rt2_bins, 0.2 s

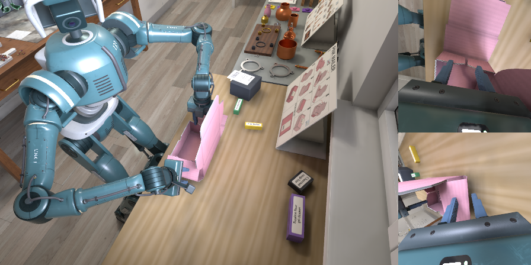R 459 -173 71, 10 63 -77, 14 -78 -61, 33. L 428 89 72, -1 0 -100, 100 5 -1, 53. Base. Camera 736 -616 862, -28 61 -74, 93 37 -5

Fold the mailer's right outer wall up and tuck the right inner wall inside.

0 131 143 132 129 112 127 154 128 128 128 128 128 128 128 128 128 128
